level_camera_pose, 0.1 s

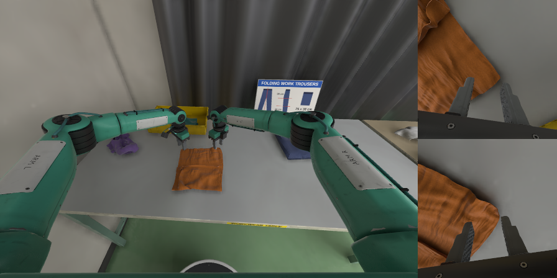R 53 576 583, 0 100 0, 72 0 69, 40. L -154 574 574, 0 100 0, -68 0 73, 38. Base. Head 0 42. Camera 631, 0 67 74, 100 0 0
R513644396500600500572500569040 L461643393500600500432500573038 B500500500 E500500

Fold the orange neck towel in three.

R513647396 L461646393500600500431500572038
